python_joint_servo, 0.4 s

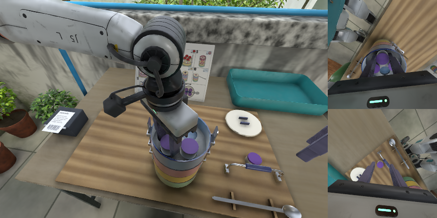R joints 122 75 -109 121 -78 96 2, 362 -342 224, 0 0 -100, -67 74 0, 55. L joints 112 21 -98 116 -74 79 46, 341 20 215, 4 -5 -100, 74 67 0, 46. Torso joints 358. Base. Camera 150 9 548, 69 8 -72, 11 -99 0
right.servo_j([2.123, 1.318, -1.907, 2.104, -1.354, 1.675, 0.044])
right.gripper.move(0.055)
left.servo_j([1.955, 0.361, -1.704, 2.033, -1.291, 1.370, 0.801])
left.gripper.move(0.046)
torso.move(0.358)
base.move(0.000, 0.000, 0.000)

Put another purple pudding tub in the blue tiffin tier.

left.servo_j([1.949, 0.361, -1.709, 2.037, -1.299, 1.364, 0.805])
left.gripper.move(0.061)
